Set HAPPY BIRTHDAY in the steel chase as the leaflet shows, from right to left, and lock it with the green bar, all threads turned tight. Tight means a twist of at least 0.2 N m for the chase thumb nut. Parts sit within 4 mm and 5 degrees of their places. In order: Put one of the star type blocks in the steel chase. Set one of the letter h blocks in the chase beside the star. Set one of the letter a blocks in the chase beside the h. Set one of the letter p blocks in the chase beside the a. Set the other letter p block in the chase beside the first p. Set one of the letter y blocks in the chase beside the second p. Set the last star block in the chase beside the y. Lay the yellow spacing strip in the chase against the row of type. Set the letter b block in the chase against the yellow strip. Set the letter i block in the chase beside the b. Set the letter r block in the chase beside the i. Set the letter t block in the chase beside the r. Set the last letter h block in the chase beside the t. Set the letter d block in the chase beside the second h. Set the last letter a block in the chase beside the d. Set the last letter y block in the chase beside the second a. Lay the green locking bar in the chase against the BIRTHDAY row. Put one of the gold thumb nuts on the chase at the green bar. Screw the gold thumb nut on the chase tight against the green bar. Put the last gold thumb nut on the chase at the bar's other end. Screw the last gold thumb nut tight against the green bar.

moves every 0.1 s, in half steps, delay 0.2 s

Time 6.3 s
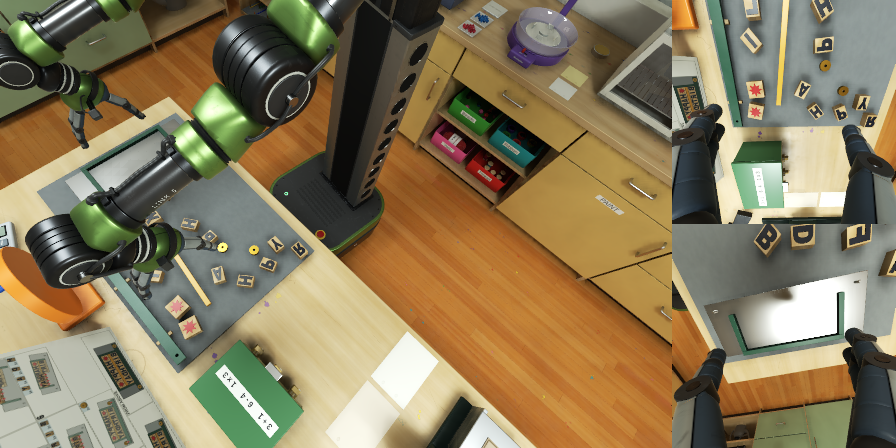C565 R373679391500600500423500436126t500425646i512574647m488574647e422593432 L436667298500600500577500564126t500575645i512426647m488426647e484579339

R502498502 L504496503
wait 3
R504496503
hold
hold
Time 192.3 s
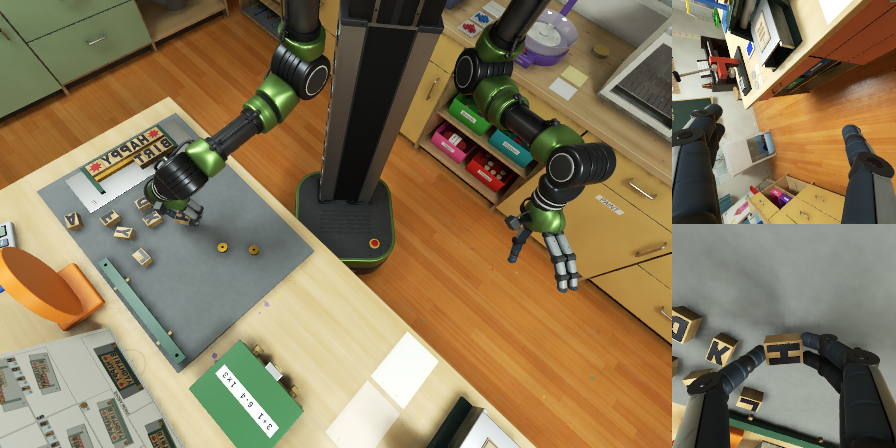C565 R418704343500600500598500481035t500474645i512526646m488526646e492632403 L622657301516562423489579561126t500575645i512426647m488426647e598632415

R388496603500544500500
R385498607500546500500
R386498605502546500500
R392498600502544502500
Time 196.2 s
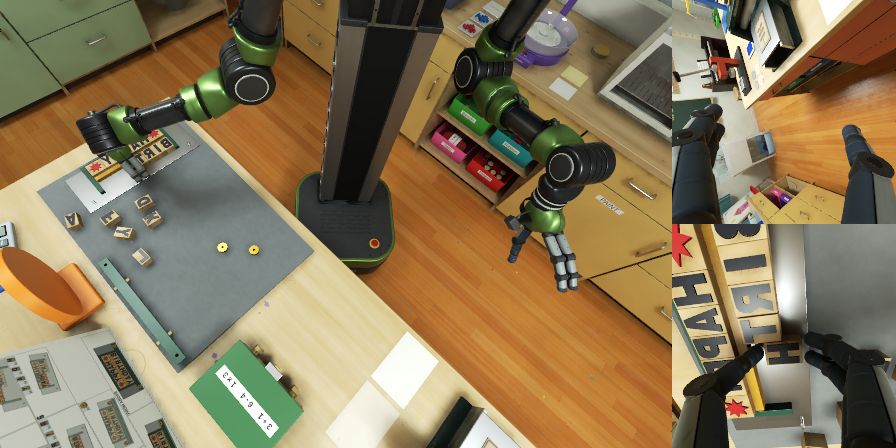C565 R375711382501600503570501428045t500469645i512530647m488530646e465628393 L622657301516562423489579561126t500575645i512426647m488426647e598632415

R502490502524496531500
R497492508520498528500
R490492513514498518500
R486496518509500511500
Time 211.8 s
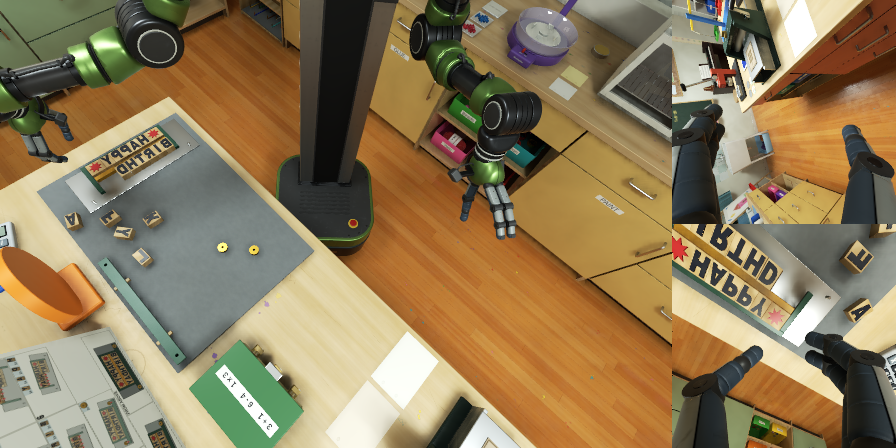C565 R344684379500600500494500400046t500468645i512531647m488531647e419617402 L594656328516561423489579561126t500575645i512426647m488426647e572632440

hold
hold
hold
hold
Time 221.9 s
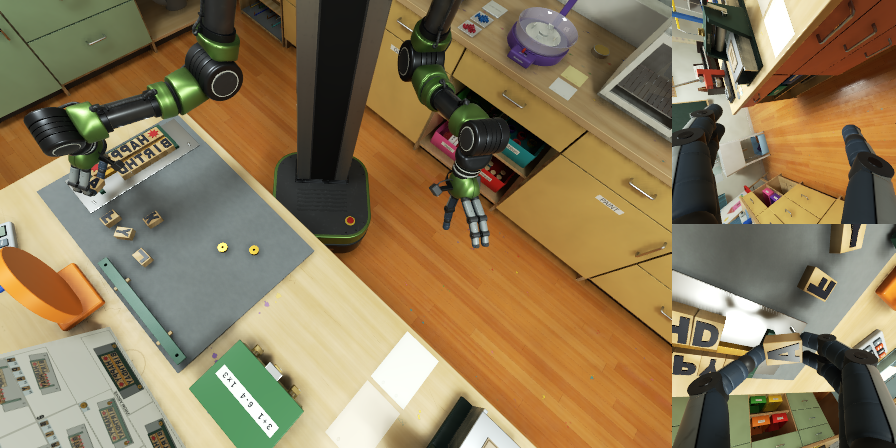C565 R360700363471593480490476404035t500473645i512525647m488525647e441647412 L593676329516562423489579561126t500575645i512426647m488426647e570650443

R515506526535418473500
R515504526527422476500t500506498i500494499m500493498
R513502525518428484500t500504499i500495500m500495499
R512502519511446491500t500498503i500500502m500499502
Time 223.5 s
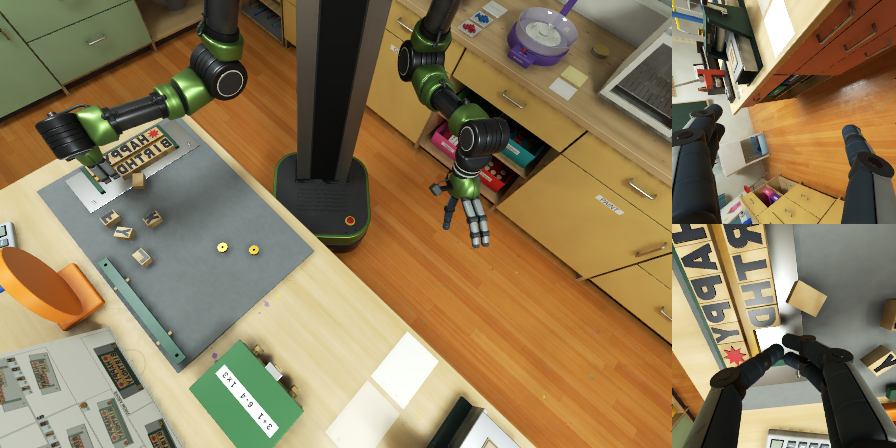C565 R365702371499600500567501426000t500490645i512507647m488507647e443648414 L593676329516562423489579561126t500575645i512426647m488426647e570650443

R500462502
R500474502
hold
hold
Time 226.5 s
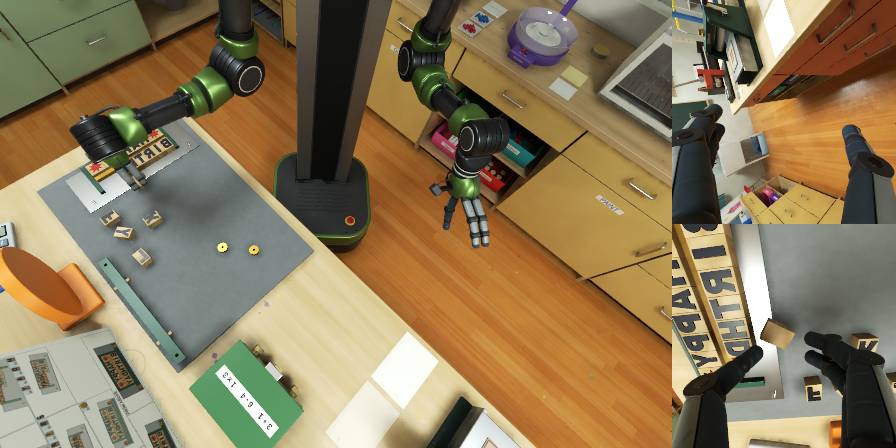C565 R380703371500600500573500432044t500469645i512530647m488530647e453650420 L593676329516562423489579561126t500575645i512426647m488426647e570650443

R502502516459422523500t500502500i500498500m500498500
R502502514450426520500t500505499i500495499m500495499
R500500514450432516500t500498501i500501501m500501501
R496500513459440511500
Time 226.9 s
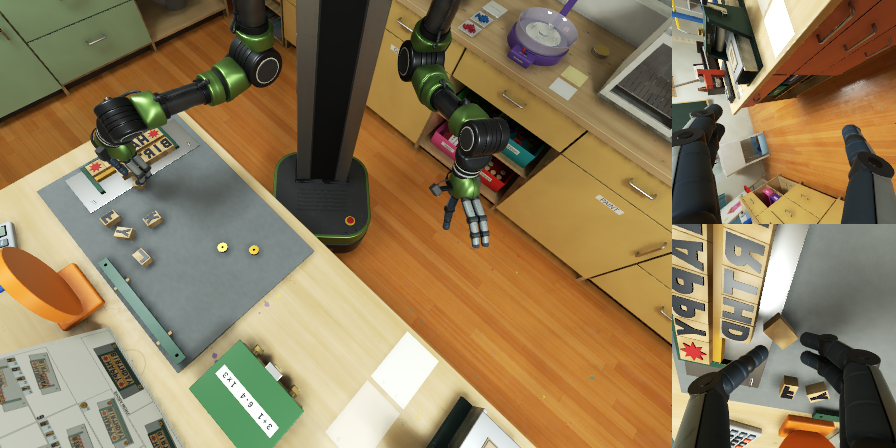C565 R380703372494599485595501469034t500474645i512525646m488525646e464651432 L593676329516562423489579561126t500575645i512426647m488426647e570650443

R493498511469450508500
R493500507480462505500t500499500i500501500m500501500
R497500504488470502500
R499500504494480501500
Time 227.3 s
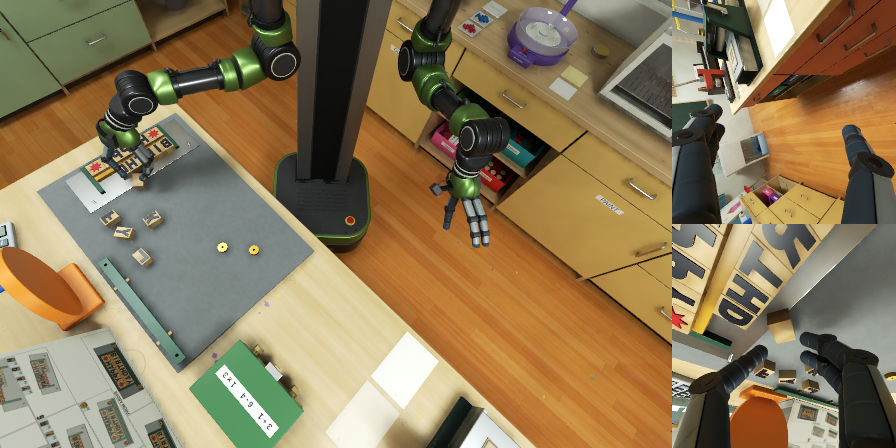C565 R380703373498592461600503503035t500473646i512526647m488525647e474650436 L594676329516562423489579561126t500575645i512426647m488426647e570650443

R501500504498490500500
hold
hold
hold
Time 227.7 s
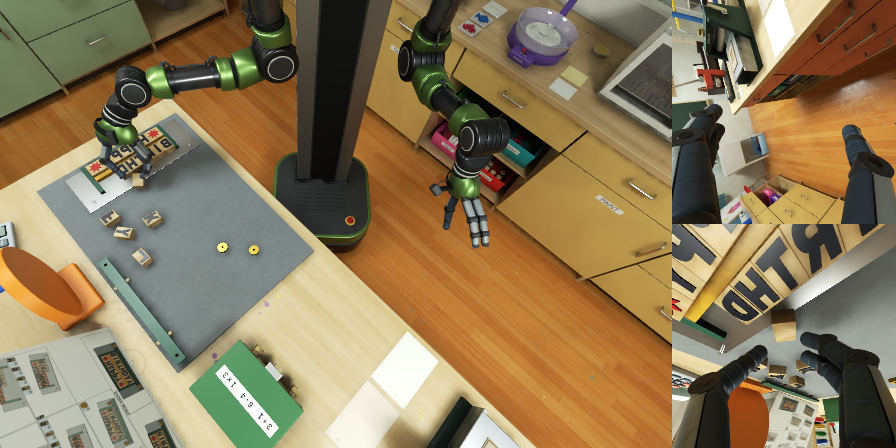C565 R379704374504589455598505520036t500473645i512526647m488526647e474650434 L593676329516562423489579561126t500575645i512426647m488426647e570650443

R499508504
R499518506
R499528506
R501530504
R500530502
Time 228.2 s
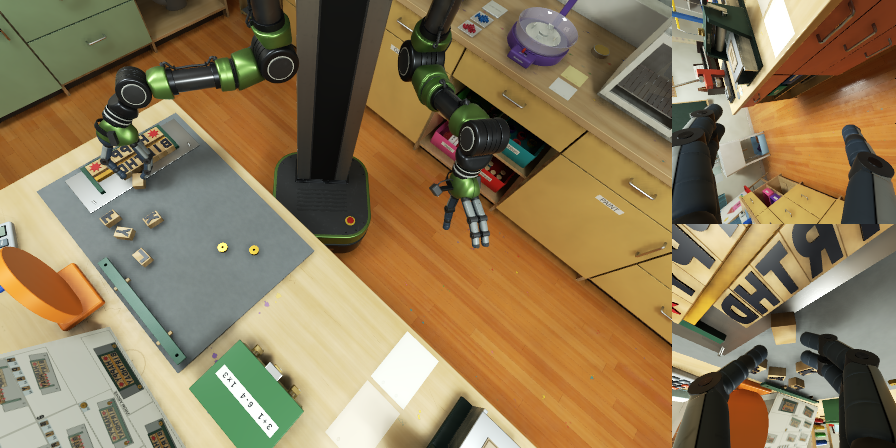C565 R379705374504589455598505520036t500473645i512526647m488526647e474650434 L593676329516562423489579561126t500575645i512426647m488426647e570650443

R500524502
R500520502
R500512500
R500508500
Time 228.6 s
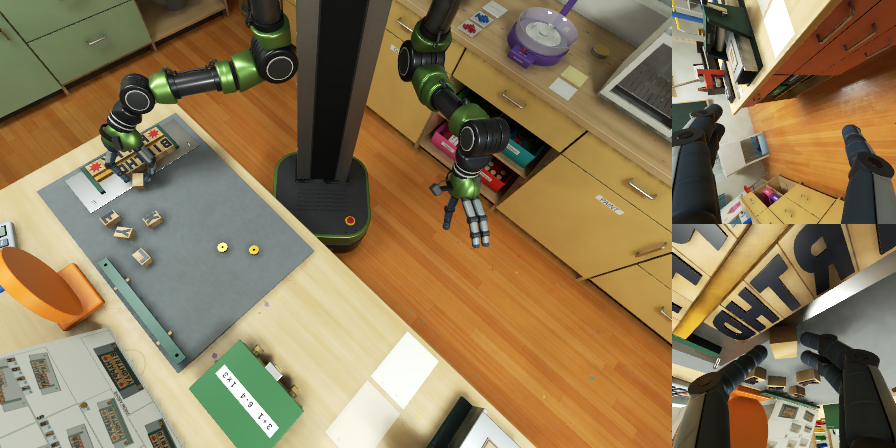C565 R379710374504589455598505520036t500473645i512526647m488526647e473650434 L593676329516562423489579561126t500575645i512426647m488426647e570650443

hold
R500500502
hold
hold
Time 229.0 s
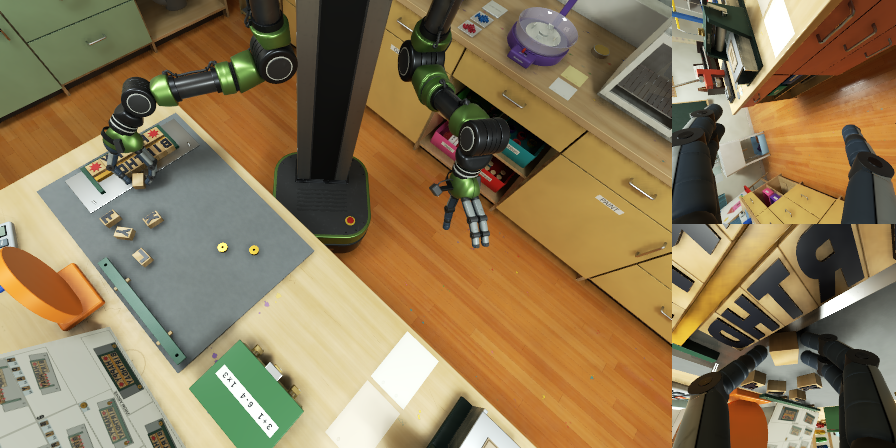C565 R379712374504589455598505520036t500473645i512526647m488526647e473650434 L593676329516562423489579561126t500575645i512426647m488426647e570650443

Rt500505500i500495500m500495500
hold
Rt500505500i500495500m500495500
Rt500505500i500495500m500494500
Rt500505500i500495500m500494500
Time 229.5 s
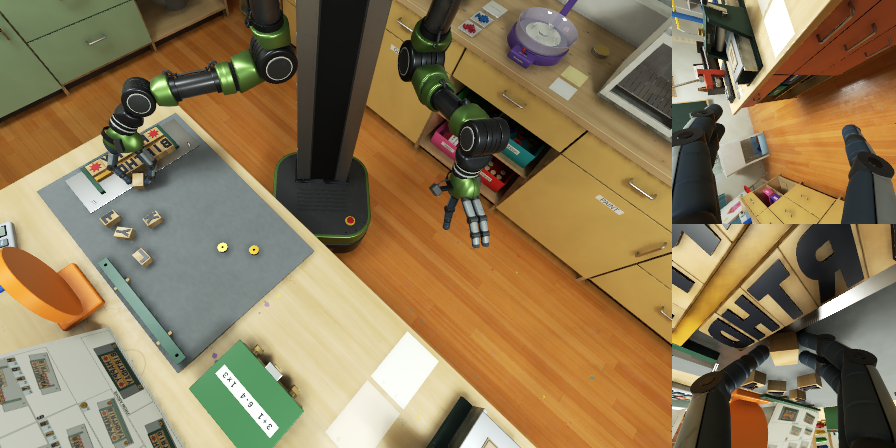C565 R379712374504589455598505520030t500476645i512523647m488523647e473650434 L593676329516562423489579561126t500575645i512426647m488426647e570650443

Rt500501500i500499500m500499500
Rt500505498i500497498m500496498
Rt500509496i500494497m500493497
Rt500511496i500491497m500491497
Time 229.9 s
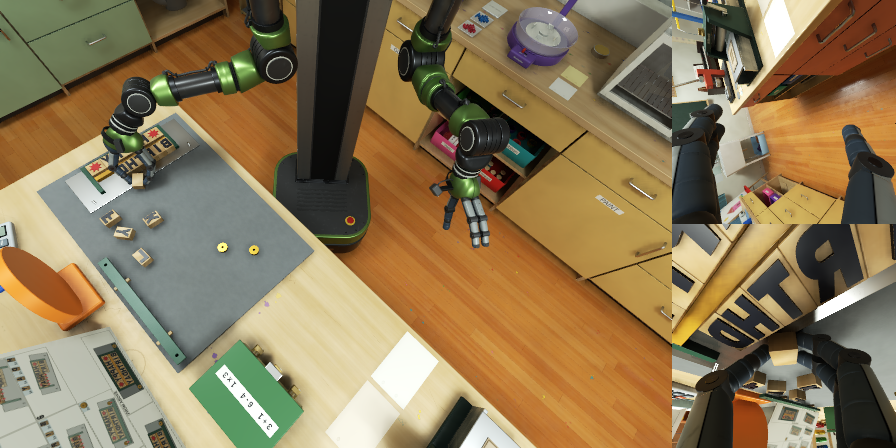C565 R379712374504589455598505520025t500478646i512520647m488520648e473650434 L593676329516562423489579561126t500575645i512426647m488426647e570650443

Rm500491497
R500496500502500500500
R502490500504500501500
R503488496514500502500
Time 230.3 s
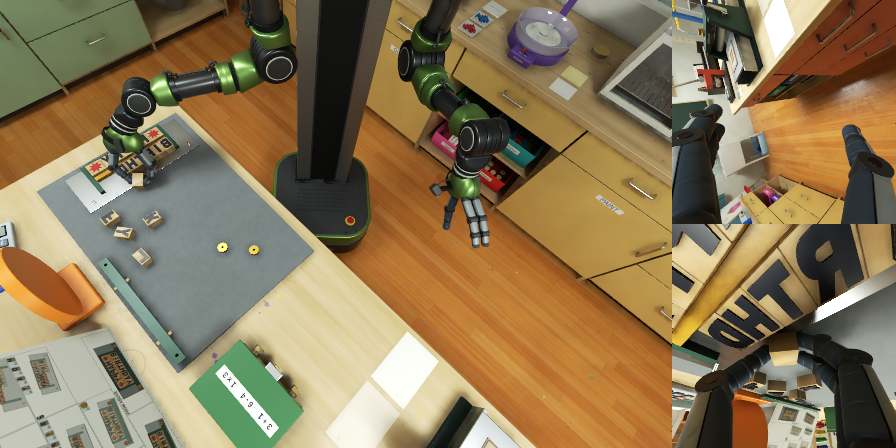C565 R379712374504589455598505520023t500480645i512520646m488520647e473650434 L593676329516562423489579561126t500575645i512426647m488426647e570650443

R505488491529500504500
R504488483543502507500
R503488479554502509500
R503490479560502511500
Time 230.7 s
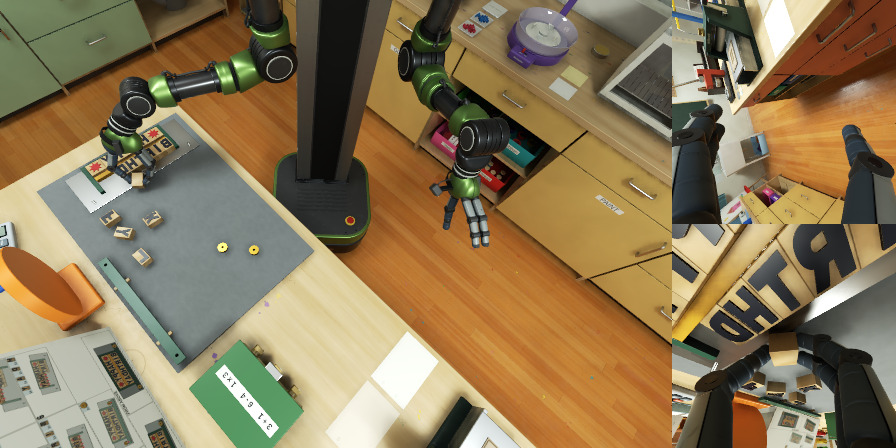C565 R379711374503593462598505520023t500480645i512520646m488520647e472650434 L593676329516562423489579561126t500575645i512426647m488426647e570650443

R503492479562502510500
R503496479562502510500
R503496479562502510500
R503498479562500512500
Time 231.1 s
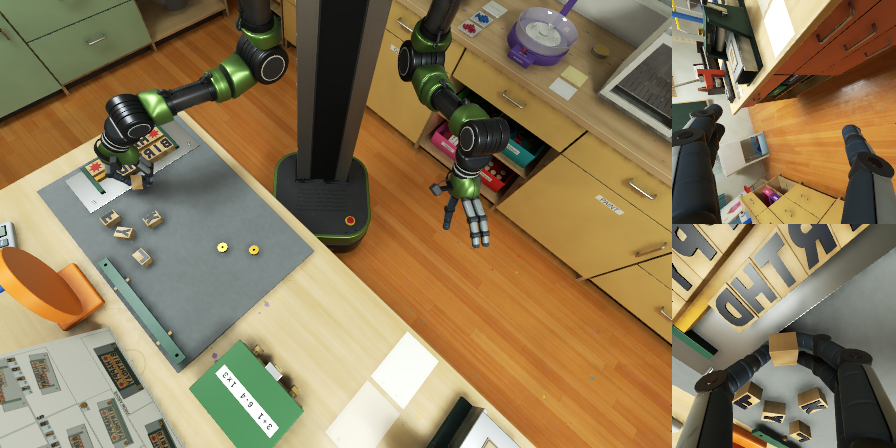C565 R380710371497600495598503521023t500480645i512520646m488520647e465651432 L593676329516562423489579561126t500575645i512426647m488426647e570650443

R503500479562500510500
R503502479562502510500
R503504479562502510500
R505506479562502510500
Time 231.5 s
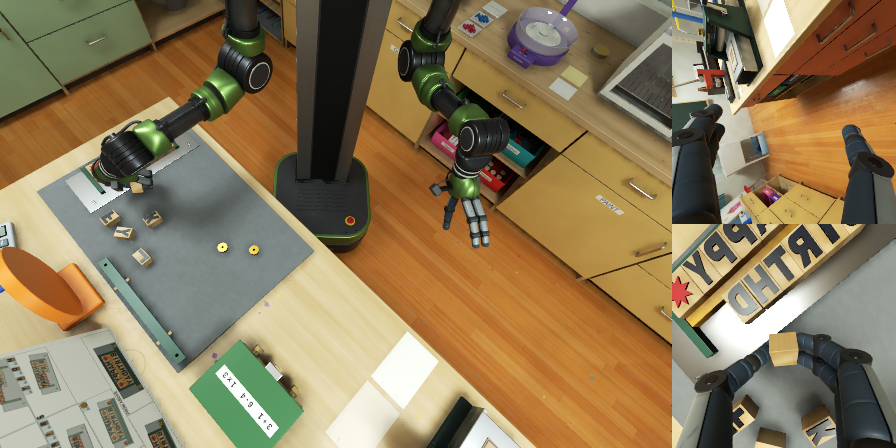C565 R380710368491594532598503521023t500480645i512520646m488520647e456650422 L593676329516562423489579561126t500575645i512426647m488426647e570650443

R506506481562502510500
R504508481558502511500
R504508483554500509500
R502508488543500507500
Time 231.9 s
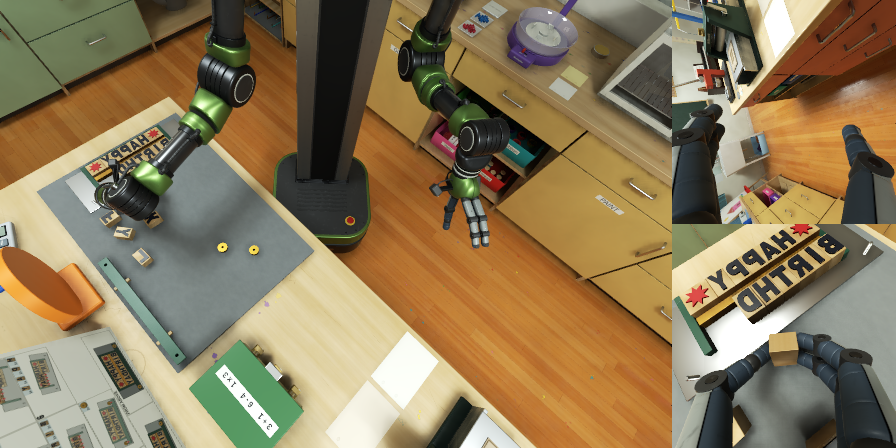C565 R381710365486575564598501520023t500480645i512520646m488520647e448647405 L593676329516562423489579561126t500575645i512426647m488426647e570650443

R503506494531500504500
R502504500516500502500
R502502502506500501500
hold
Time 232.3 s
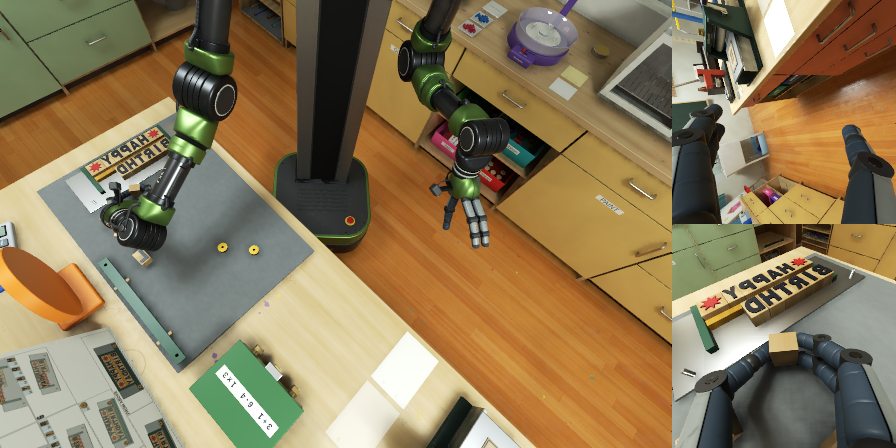C565 R381711363483553583598500520023t500480645i512520646m488520647e441638387 L593676329516562423489579561126t500575645i512426647m488426647e570650443

hold
hold
hold
Rt500505499i500496499m500495499
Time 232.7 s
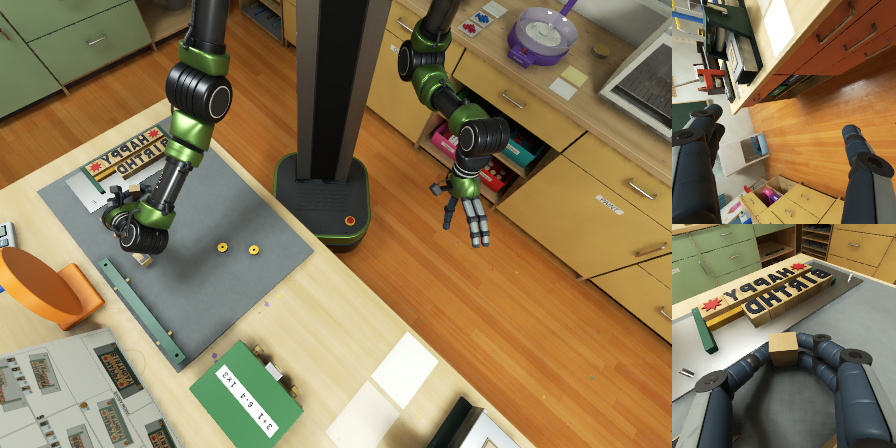C565 R381712363482551584598500520023t500480645i512520646m488520647e440637385 L593676329516562423489579561126t500575645i512426647m488426647e570650443

Rt500501500i500500501m500499500
Rt500499500i500502500m500502500
Rt500497500i500503500m500503500
Rt500496500i500504500m500504500
Rt500495500i500505500m500505500
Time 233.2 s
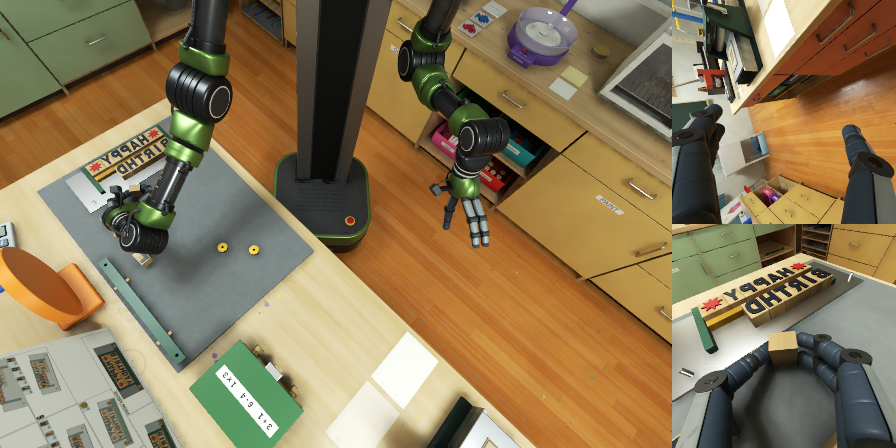C565 R381712363482551584598500520026t500478645i512521647m488521647e440637385 L593676329516562423489579561126t500575645i512426647m488426647e570650443

hold
hold
Rt500499500
Rt500499500
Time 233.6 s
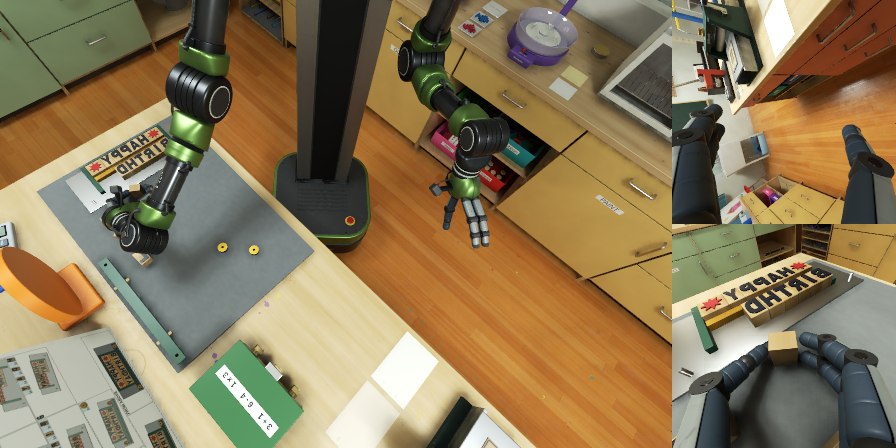C565 R381712363482551584598500520036t500473645i512526647m488526647e440637385 L593676329516562423489579561126t500575645i512426647m488426647e570650443

R502498502496500499500
R501496504486500498500
R501496506471500494500
R501494510457500491500
R500492512442500487500
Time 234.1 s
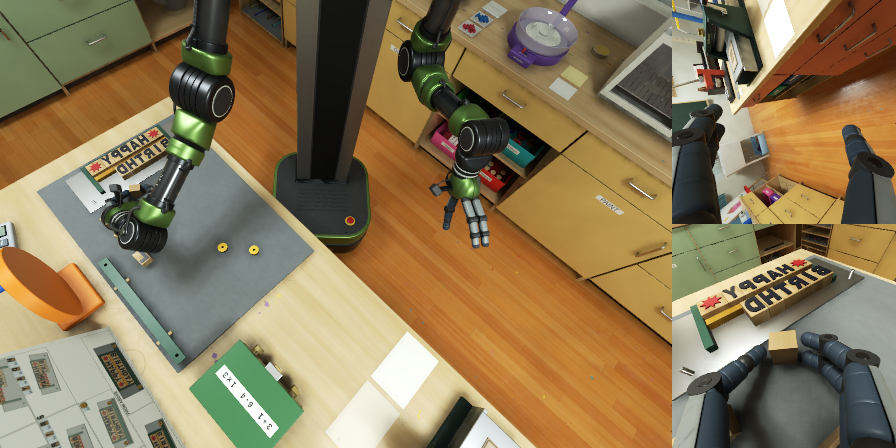C565 R381712363483555582598500520038t500472645i512527647m488527647e441638387 L593676329516562423489579561126t500575645i512426647m488426647e570650443

R500490512430500487500
R498490514421500484500
R498490512417500484500
R498490512415500485500
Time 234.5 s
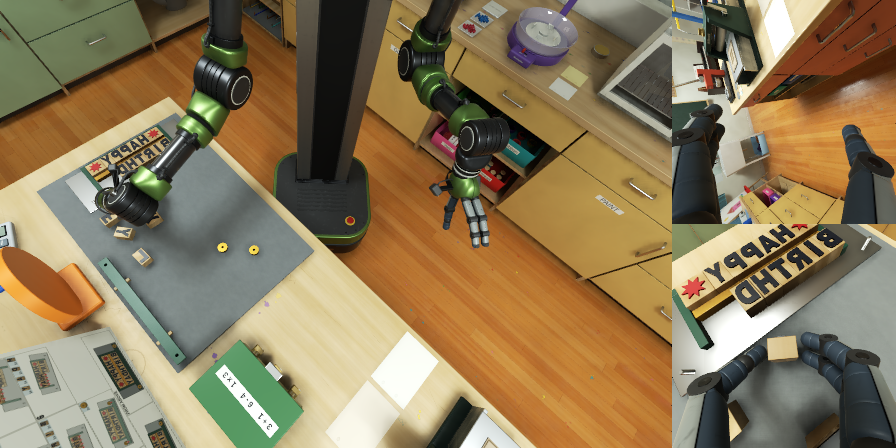C565 R381712364488581557598500520038t500472645i512527647m488527647e447646405 L593676329516562423489579561126t500575645i512426647m488426647e570650443

R498492512415500485500
R500492514415500485500
R500494514415500485500
R500496514419500484500
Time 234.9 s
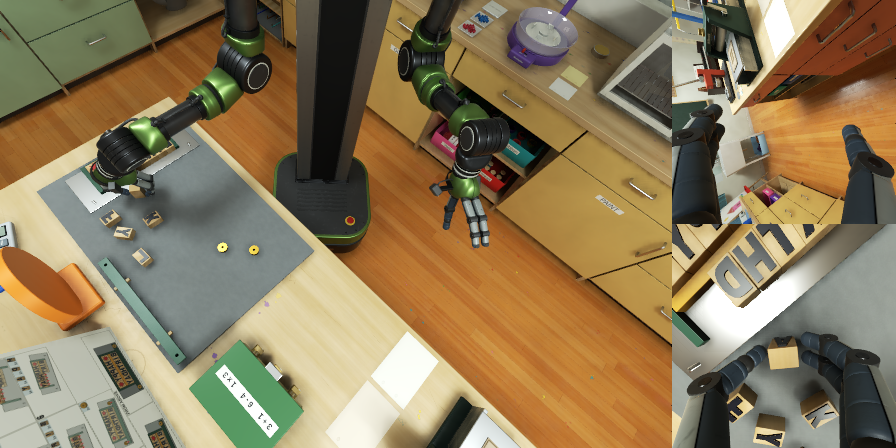C565 R381711364498599511598499521038t500472645i512527647m488527647e456651423 L593676329516562423489579561126t500575645i512426647m488426647e570650443

R498496512426500485500
R497496510438500488500
R497498506451502492500
R499498504467502494500
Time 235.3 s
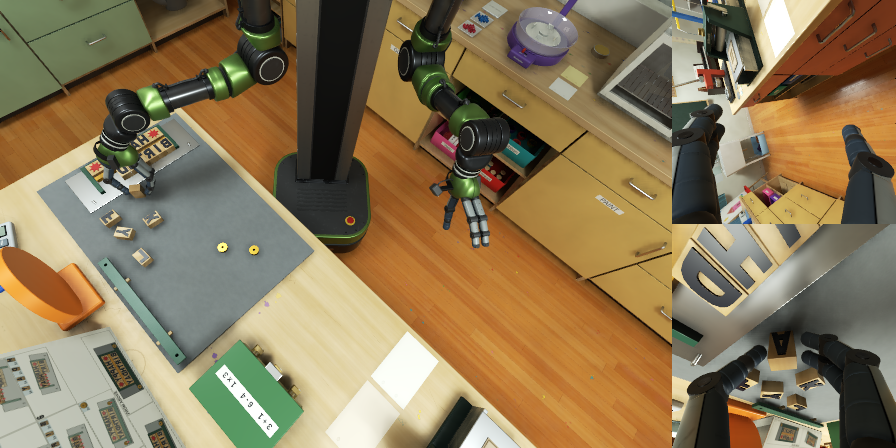C565 R381710365508593465598499521038t500472645i512527647m488527647e466651432 L593676329516562423489579561126t500575645i512426647m488426647e570650443

hold
hold
R502500502498500500500
hold
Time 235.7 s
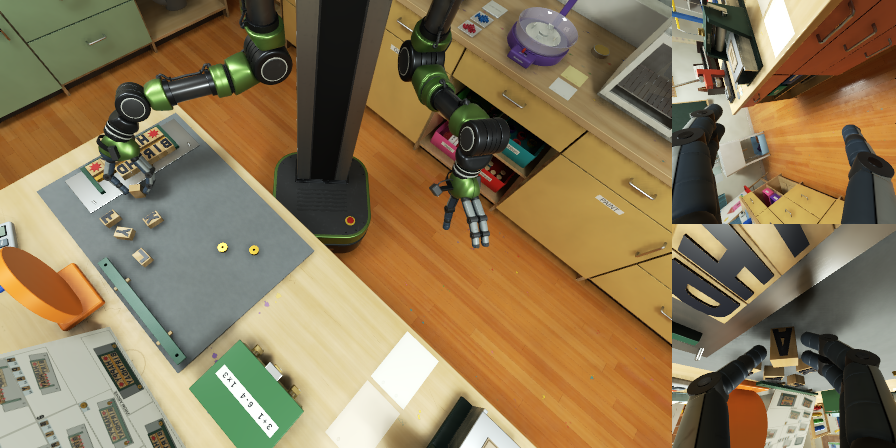C565 R380710366511585448598500520038t500472645i512527647m488527647e470651433 L593676329516562423489579561126t500575645i512426647m488426647e570650443

hold
hold
Rt500505500i500495500m500494500
hold
Rt500505500i500495500m500494500
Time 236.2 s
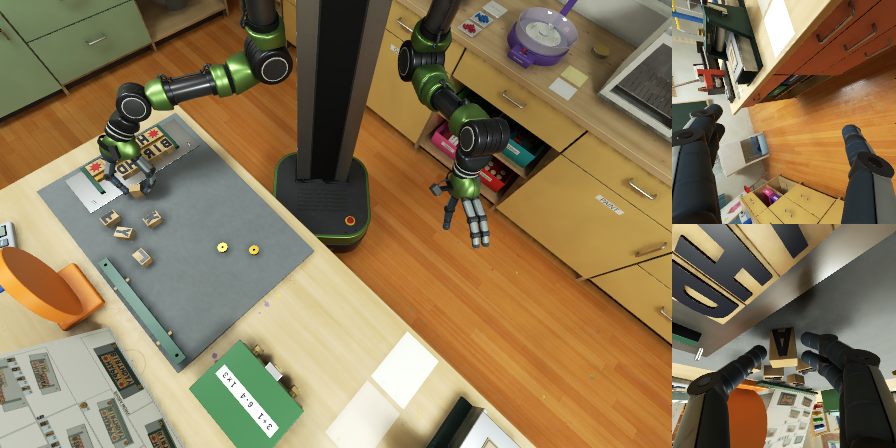C565 R381710366511585448598500520037t500472645i512527647m488526647e470651433 L593676329516562423489579561126t500575645i512426647m488426647e570650443

Rt500505500i500495500m500494500
Rt500505500i500495500m500494500
Rt500500499i500495500m500499500
Rt500503499i500498499m500497499
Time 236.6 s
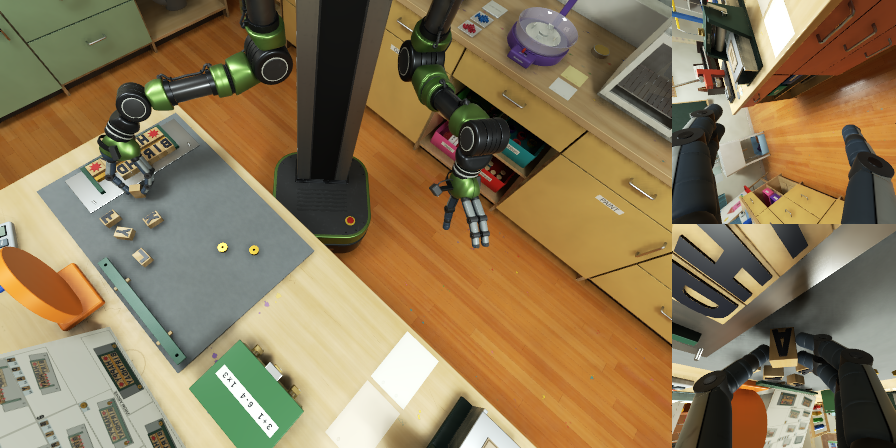C565 R381710366511585448598500520026t500478646i512521647m488520647e470651433 L593676329516562423489579561126t500575645i512426647m488426647e570650443

Rt500507497i500496498m500494497
Rt500512496i500494497m500491496
Rt500512496i500492497m500491497
R500496500502500502500
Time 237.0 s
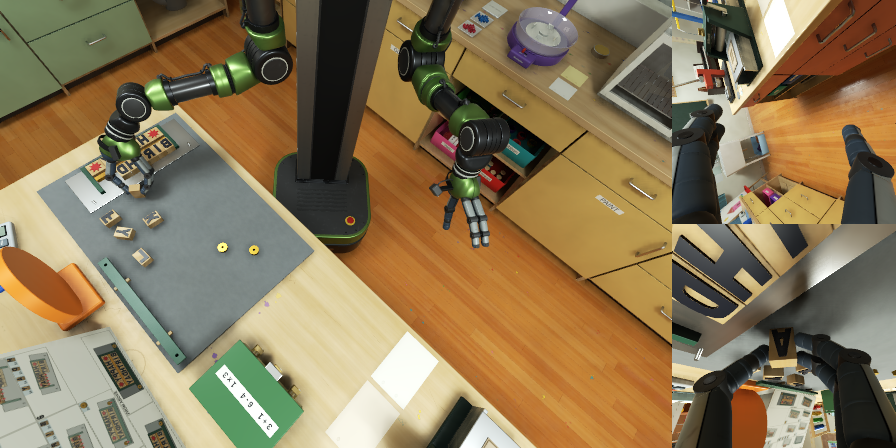C565 R381710366511585448598500520024t500478645i512519646m488519647e470651433 L593676329516562423489579561126t500575645i512426647m488426647e570650443

R500490498508500501500
R503486496519496504500
R505486491531492508500
R509488489544490511500
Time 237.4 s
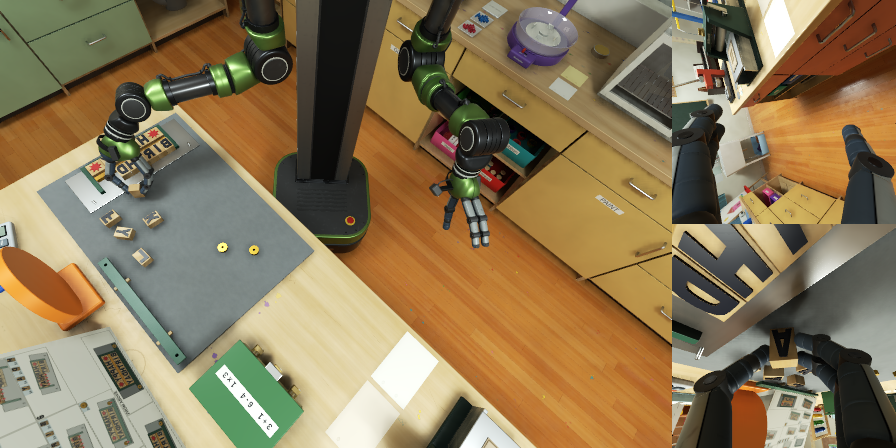C565 R381710365510586450598500520023t500479645i512519646m488519647e470651433 L593676329516562423489579561126t500575645i512426647m488426647e570650443

R510490487550488514500
R510492487554486515500
R512494486557486517500
R514496486557486517500
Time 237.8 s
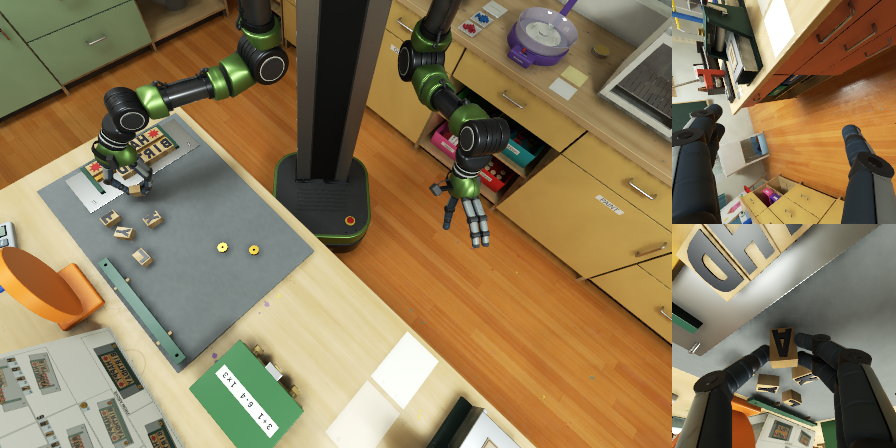C565 R382708364506596475596501526023t500479645i512519646m488519647e466651433 L593676329516562423489579561126t500575645i512426647m488426647e570650443

R514498486555486519500
R515502488555484519500
R517504488555484521500
R517508488555486521500
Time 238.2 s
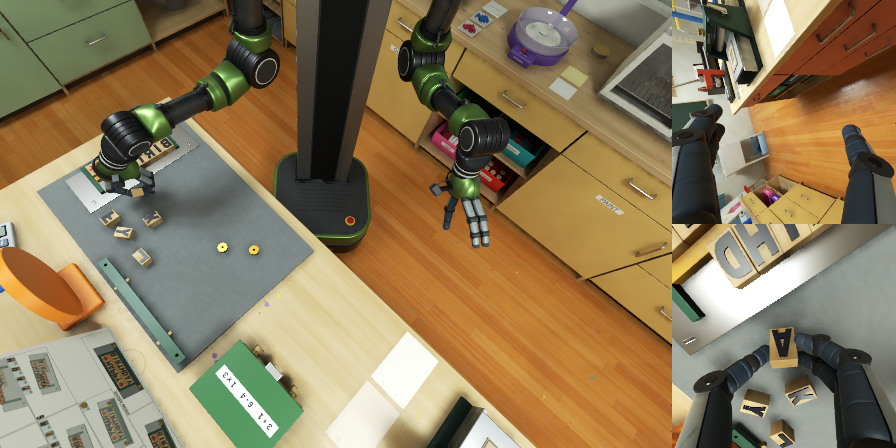C565 R384708362496600508594501535023t500479645i512519646m488519647e461651429 L593676329516562423489579561126t500575645i512426647m488426647e570650443

R515512488553490523500
R513514488551492524500
R513514488549494524500
R511512491541494519500
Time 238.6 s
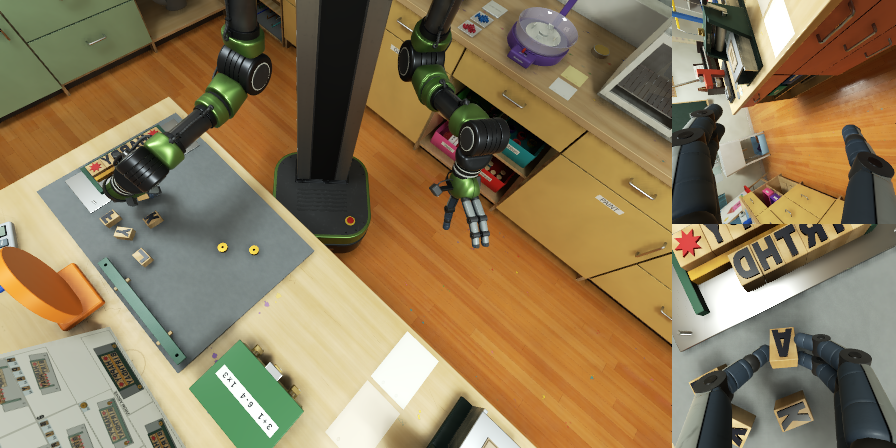C565 R386709361483592536591500542023t500479645i512519646m488519647e457650421 L593676329516562423489579561126t500575645i512426647m488426647e570650443

R507510493528496513500
R504508498515498506500
hold
hold
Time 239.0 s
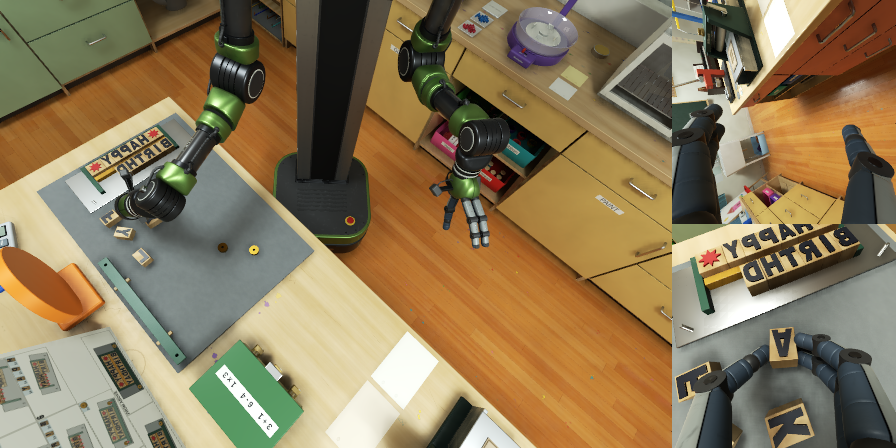C565 R387712359471576558589500545023t500479645i512519646m488519647e454649412 L593676329516562423489579561126t500575645i512426647m488426647e570650443

hold
Rt500508498i500494498m500493498
Rt500503499i500498499m500498499
Rt500499500i500501500m500501500
Rt500498500i500502500m500502500
Rt500497500i500503500m500503500
Rt500496500i500504500m500504500
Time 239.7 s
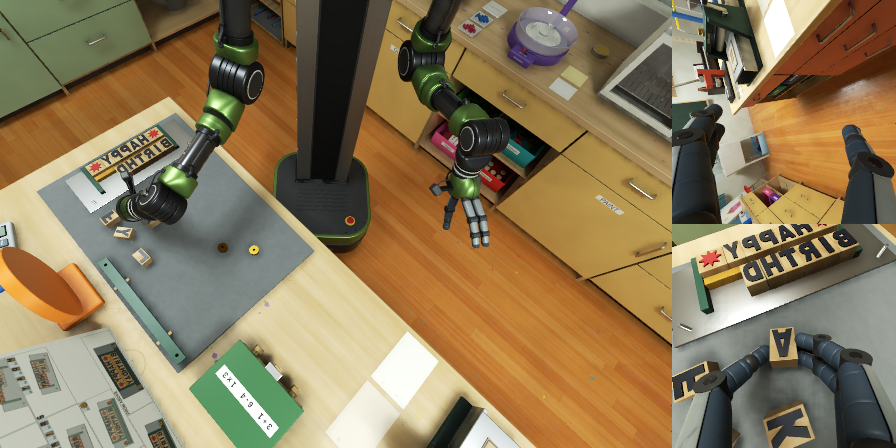C565 R387712359470575559589500545025t500478645i512520646m488520647e454649411 L593676329516562423489579561126t500575645i512426647m488426647e570650443

Rt500491500i500509500m500510500
Rt500493500
Rm500506500
hold
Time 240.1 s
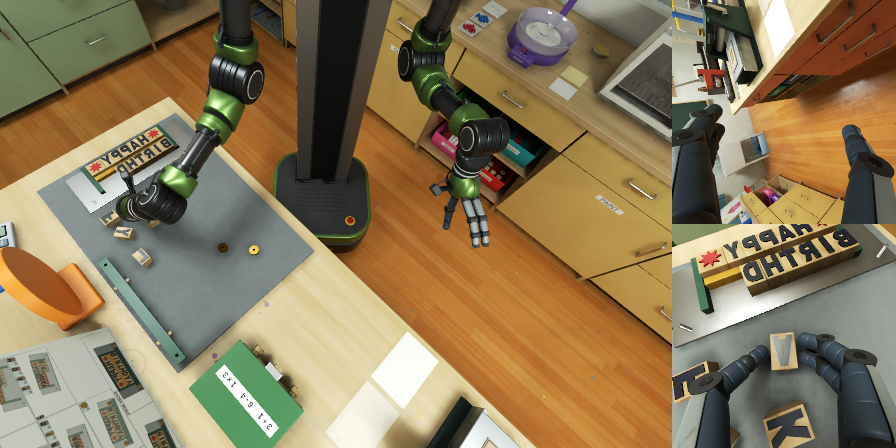C565 R387712359470575559589500545035t500473645i512525646m488525647e454649411 L593676329516562423489579561126t500575645i512426647m488426647e570650443

hold
hold
R500490502
R500480502
R500468502
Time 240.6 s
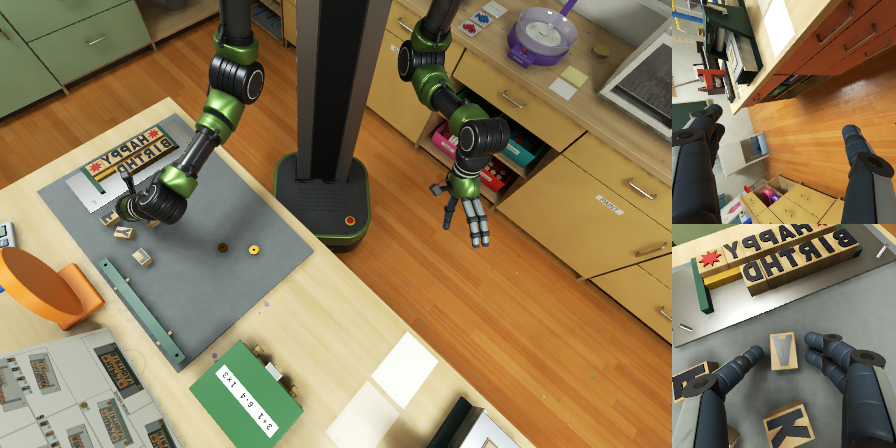C565 R387712359470575559589500545045t500469645i512530646m488531647e454649411 L593676329516562423489579561126t500575645i512426647m488426647e570650443

R500460502500502500500
R500460502496512501500
R500468502492526497500
R498478502479540493500
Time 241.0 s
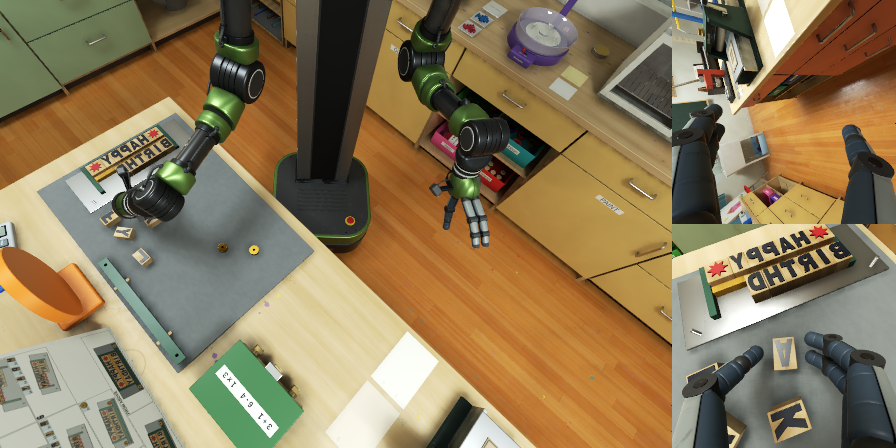C565 R387707359471576559589500545045t500469645i512531646m488531647e454649412 L593676329516562423489579561126t500575645i512426647m488426647e570650443

R494486503462552489500
R495492507446558489500
R495494509434562492500
R499496510429562499500
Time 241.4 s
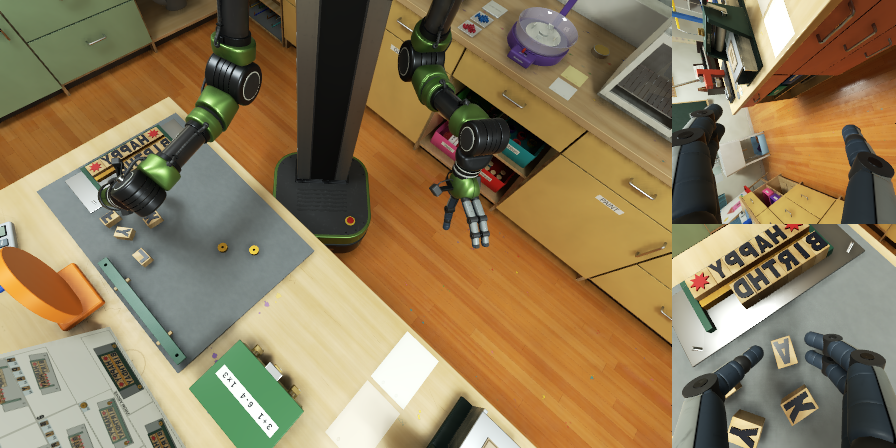C565 R387704359488585551598501522045t500468645i512531646m488531647e452648410 L593676329516562423489579561126t500575645i512426647m488426647e570650443

R499496510430566505500
R501496510443574511500
R501496506457582513500
R501498504471590512500
